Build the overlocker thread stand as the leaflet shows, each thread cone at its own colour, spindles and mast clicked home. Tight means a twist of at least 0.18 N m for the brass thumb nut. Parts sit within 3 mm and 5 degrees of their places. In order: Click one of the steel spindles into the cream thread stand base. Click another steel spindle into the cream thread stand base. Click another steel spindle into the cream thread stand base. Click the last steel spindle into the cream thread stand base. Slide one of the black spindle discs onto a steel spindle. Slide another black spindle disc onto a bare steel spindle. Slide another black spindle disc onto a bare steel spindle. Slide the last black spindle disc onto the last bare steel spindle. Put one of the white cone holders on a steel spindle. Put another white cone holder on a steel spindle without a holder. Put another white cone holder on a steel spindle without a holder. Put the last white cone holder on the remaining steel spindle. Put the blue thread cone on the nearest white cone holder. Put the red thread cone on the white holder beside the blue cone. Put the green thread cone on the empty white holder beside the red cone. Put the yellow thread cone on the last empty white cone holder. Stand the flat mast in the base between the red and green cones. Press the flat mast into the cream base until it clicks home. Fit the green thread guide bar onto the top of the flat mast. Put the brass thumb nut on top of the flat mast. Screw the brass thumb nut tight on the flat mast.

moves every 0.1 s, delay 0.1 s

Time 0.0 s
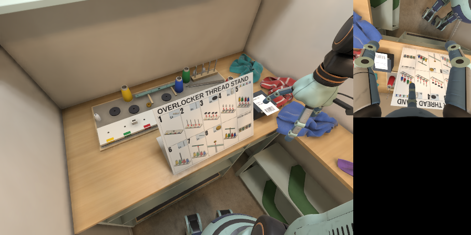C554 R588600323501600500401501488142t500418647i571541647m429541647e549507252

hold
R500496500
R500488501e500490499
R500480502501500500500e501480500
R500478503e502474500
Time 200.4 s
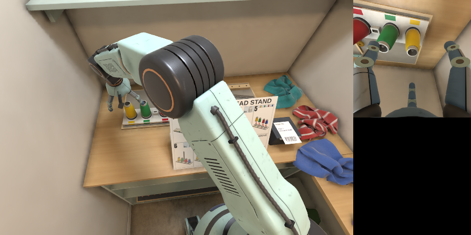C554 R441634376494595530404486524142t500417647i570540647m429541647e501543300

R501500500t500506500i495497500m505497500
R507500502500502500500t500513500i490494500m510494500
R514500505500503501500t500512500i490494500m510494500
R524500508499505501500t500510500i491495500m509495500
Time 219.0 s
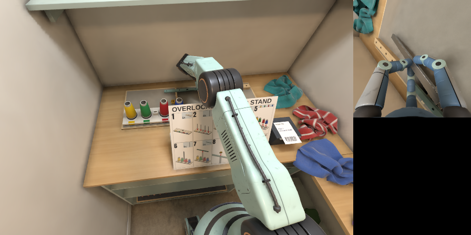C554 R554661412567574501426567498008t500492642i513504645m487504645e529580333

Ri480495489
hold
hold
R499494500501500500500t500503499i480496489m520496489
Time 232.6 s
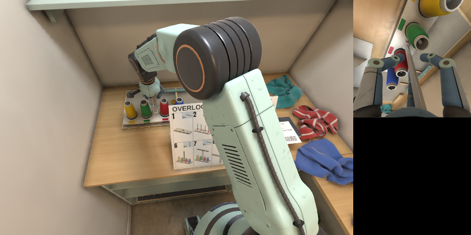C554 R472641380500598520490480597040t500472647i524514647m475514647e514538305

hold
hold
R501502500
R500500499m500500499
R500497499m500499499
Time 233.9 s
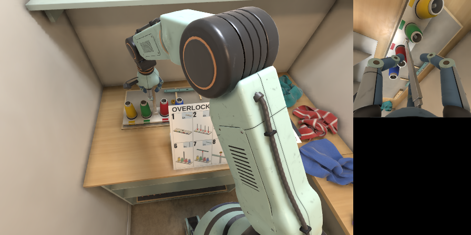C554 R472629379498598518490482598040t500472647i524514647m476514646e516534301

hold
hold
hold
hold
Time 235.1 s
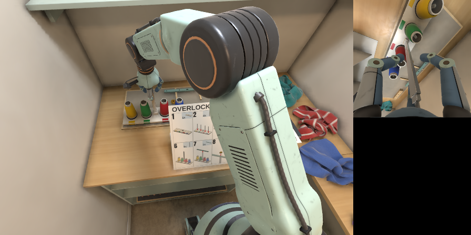C554 R472629379498598518490482598040t500472647i524514647m476514646e516534301

hold
hold
hold
hold
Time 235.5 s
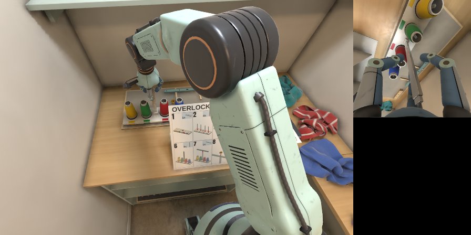C554 R472629379498598518490482598040t500472647i524514647m476514646e516534301

hold
hold
hold
hold
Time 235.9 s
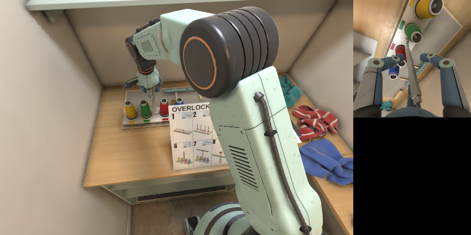C554 R472629379498598518490482598040t500472647i524514647m476514646e516534301

hold
hold
hold
hold
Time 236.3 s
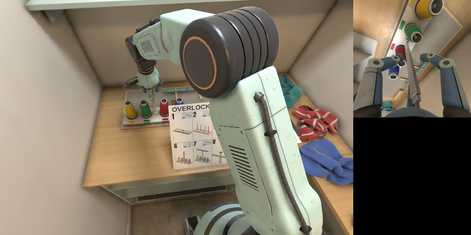C554 R472629379498598518490482598040t500472647i524514647m476514646e516534301

hold
hold
hold
hold
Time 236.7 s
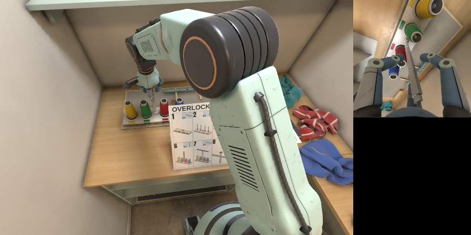C554 R472629379498598518490482598040t500472647i524514647m476514646e516534301

hold
R501500501496500499500t500502500i498499500m501499500
R502499501493500499500t500505500i496498500m503498500
R502499501491500499500i496498500
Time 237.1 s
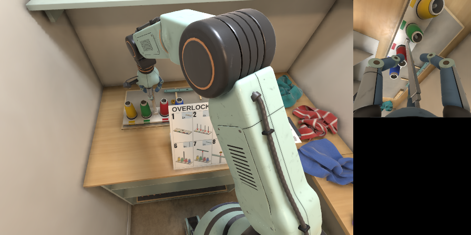C554 R472629379499599513490487599037t500474647i523513647m477513646e516536303

R503499500490500499500t500505500i496498500m503498500
R502500500491500499500t500504500i496498500m503498500
R501501501494501499500m503498500
R501502501t500501500m501500500
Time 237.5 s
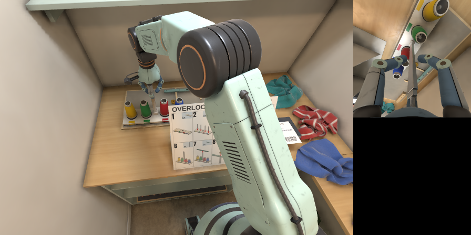C554 R473629379500600501491499600027t500480647i518511647m480511646e515541308

R501504500499500500500t500505498i494496497m506497498
R500504499t500501500i499499500m502499500
R500504500t500504499i495497498m504498499
R500504500t500498501i502501501m499500501
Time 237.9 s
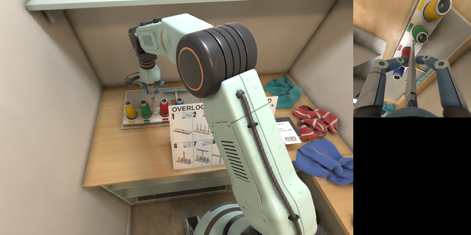C554 R473631379500600500491500600020t500482646i515509646m484510646e515542308

R500504500t500498501
R500505500
R500506500
R500507500
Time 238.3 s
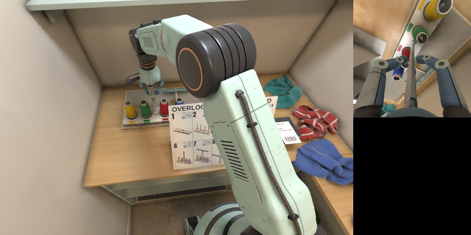C554 R473632379500600500491500600023t500481647i517510646m483509646e514542309

R500509500
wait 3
R499510501
R499512501
R500513500
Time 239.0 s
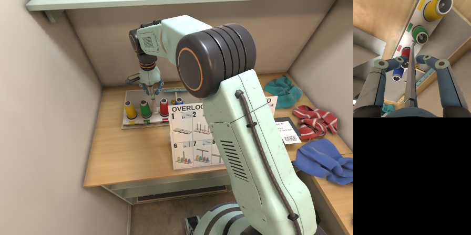C554 R473632380500600500491500600023t500481647i517510646m483509646e514542309

R500514500
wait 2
R500508500t500491500i507504501m493505501
R500503500
R500498500t500493500i506504500m494504500
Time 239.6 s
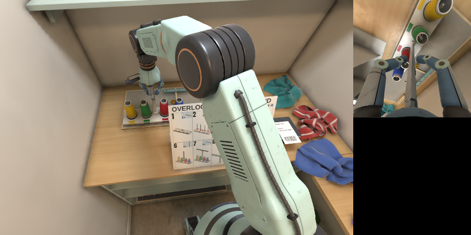C554 R473632379500600500491500600030t500476647i520511647m480511647e514542309

R500494499
R500492497
R501493493
R502493485
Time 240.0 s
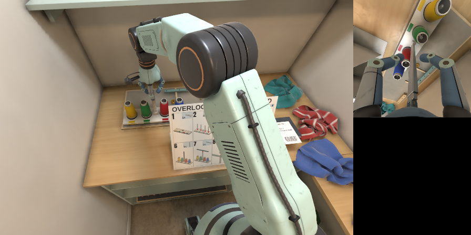C554 R473629378500600500491500600040t500472647i524514646m476514646e515540307

R502492478
R502491472
R503492470
R503493475
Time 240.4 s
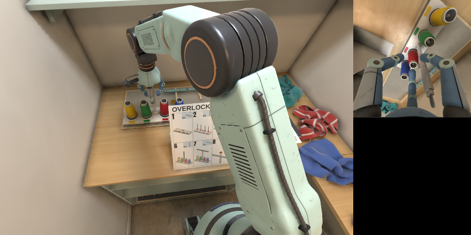C554 R474626368500600500491500600040t500472647i524514646m476514646e518531299

R502495482
R501496490
R500495497
hold
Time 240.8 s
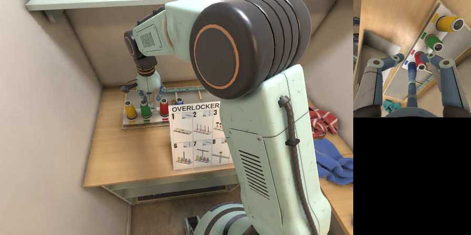C554 R475623361500600500491500600040t500472647i524514646m476514646e519527295

hold
hold
hold
R507498501t500502500i500499500m500499500
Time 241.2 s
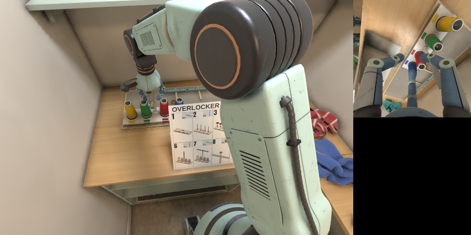C554 R475623361500600500491500600040t500472647i524514646m476514646e519527295

R516497503t500506498i494496498m506496498
R526495505t500501500i500499500m500499500
R533493509501500500500t500506498i493496498m507496498
R538494517502500500500t500498501i501501501m499501501
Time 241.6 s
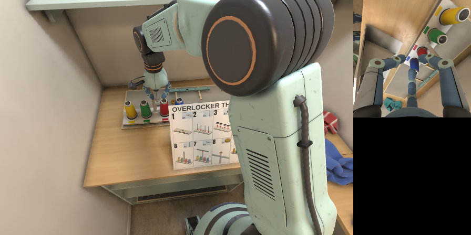C554 R485621363500600500491500600033t500475646i521512646m479512646e525525294

R539496525502500500500
R532502534503500500500t500497501
R524508542503500500500
R521514542503500500500
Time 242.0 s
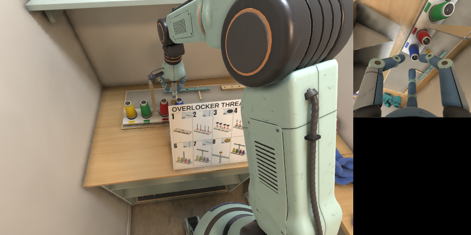C554 R499621378500600504491496599035t500474647i522513646m478513646e529528301

R523519539504500500500
R526523536505500500500
R525526534504500500500
R522528534504500500500
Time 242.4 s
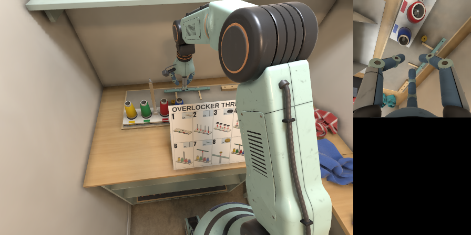C554 R510631394499600509491491599035t500474647i522513646m478513646e532537311

R519531535504500500500
R516532535503500500500
R514532535503500500500
R512533536
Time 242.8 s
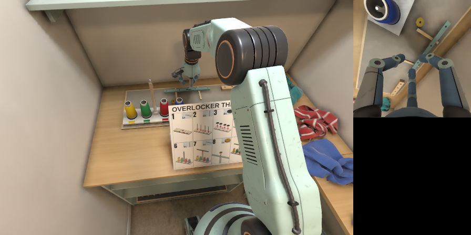C554 R518644410499599513491487599035t500474647i522513646m478513646e534551323

R510532535
R509529530
R507524525
R505518519
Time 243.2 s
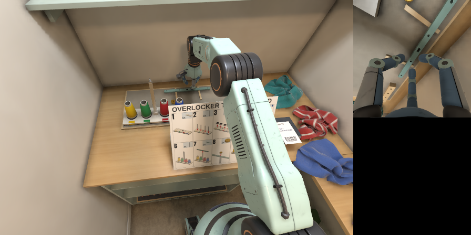C554 R522657423499599513491487599035t500474647i522513646m478513646e535572332

R504513514
R503508509
R501505504
R500501502
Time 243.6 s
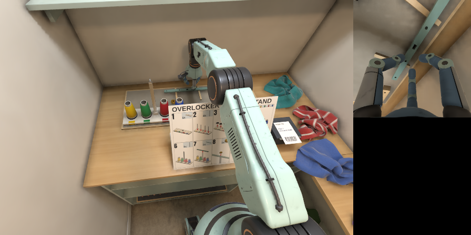C554 R523661427499599514491486599035t500474647i522513646m478513646e536581335

hold
hold
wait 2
R499506500
R499512500500499501500
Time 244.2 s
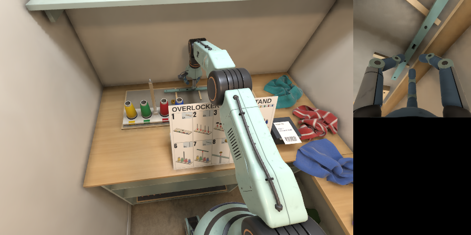C554 R523661428499599514491486599035t500474647i522513646m478513646e536582335

R499515501
R499515501
R499512500
R500507500
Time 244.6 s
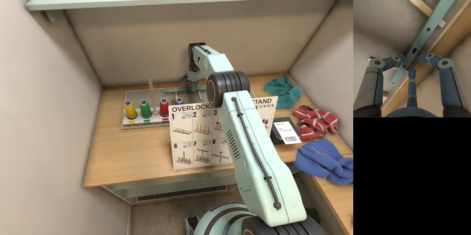C554 R523667428498599514490486599035t500474647i522513646m478513646e536586336

hold
hold
hold
R500501500t500512500i490494500m510494500
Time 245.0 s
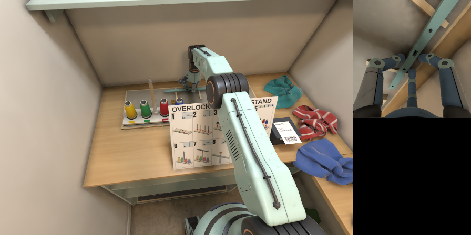C554 R523668428498599514490486599035t500474647i522513646m478513646e536586336

Rt500504499i496498499m504498499
R500501500t500504500i497498500m503498500
R500501500t500500499m505496499
Rm504497500
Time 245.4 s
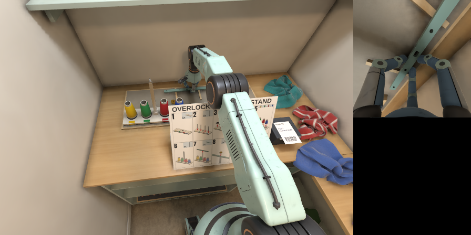C554 R523669428498599514490486599026t500478647i518511647m483511647e536586336

Rm504497500
Rt500503499i497498498m503498498
Rt500508497i490494496m509494495
Rt500513494i485491492m514491491
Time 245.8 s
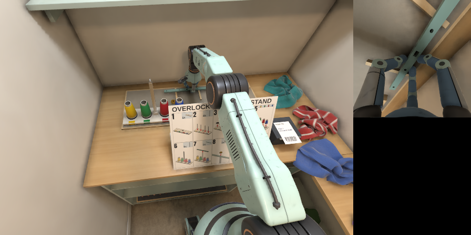C554 R523669428498599514490486599022t500479647i516510646m486510646e536586336

Rt500514494i486491492m514490491
Rt500515494i491492495m510491494
Ri496492497m506491496
Rm504491497
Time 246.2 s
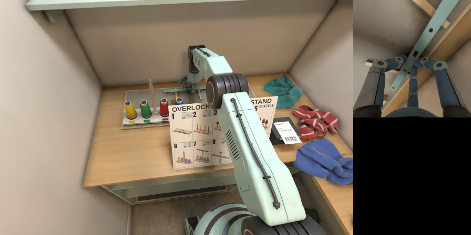C554 R523669428498599514490486599013t500480647i508508643m493508643e536586336

R500495500t500514494i497491497m504490497
R499489499
R496480496t500514493m503489496
R491473493
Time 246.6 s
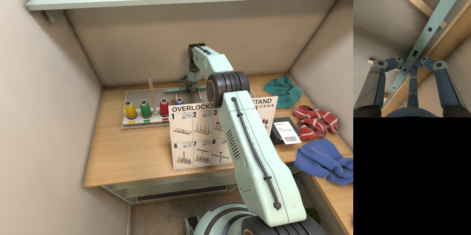C554 R522664427498599514490486598013t500479647i509508644m493508644e536582335

R485468486
R479467481t500515493i498491497m502489496
R476465479501500500500
R476466479t500516493m501489497
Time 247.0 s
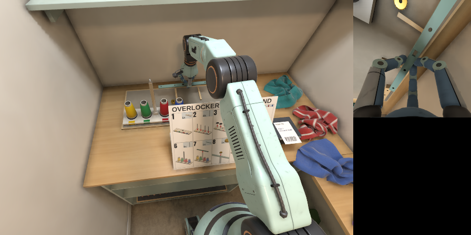C554 R514650420498599515490485598013t500479647i509507644m492507644e532564329

R476465478502500501500
R476467478504501501500t500516492i499491497m500489497
R475466477504500500500
R475467478504500500500
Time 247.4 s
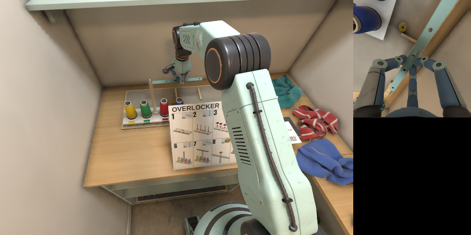C554 R503635410498598521490479597013t500478647i509507643m492507644e528547319

R474468479504500501500t500517492i500491498m500489497
R473468478504500501500
R473468478504500500500i501490498
R472469478502500500500
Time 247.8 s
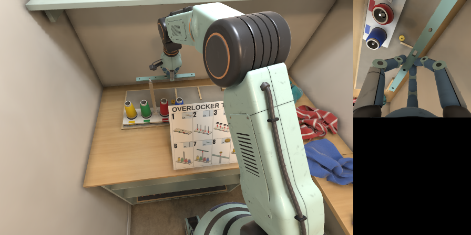C554 R491620401497596528491472596013t500478647i510507644m492507644e525535307

R472470479
R473470479498500500500
R481474479494500500500
R488479479491500499500
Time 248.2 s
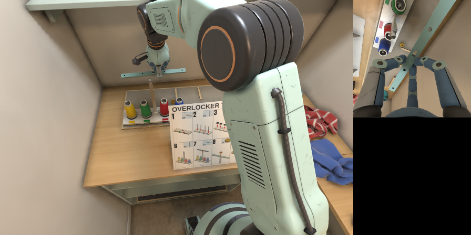C554 R480608391497597524491475597013t500478647i510506644m492507644e522531301

R495486482491500499500
R500491486493500500500
R502495492
R501498496
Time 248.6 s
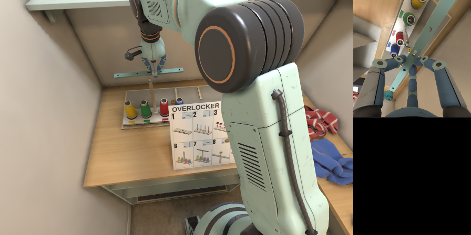C554 R479603385498599515491485598013t500478647i510506644m492507644e522530300

hold
R500500500
hold
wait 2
R500500500499500500500
